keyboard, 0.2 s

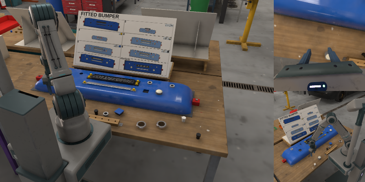R -488 797 1122, 0 100 0, 100 0 0, 58. Base. Camera 890, 0 57 82, 100 0 0

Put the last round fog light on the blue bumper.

> d21 f9 s33
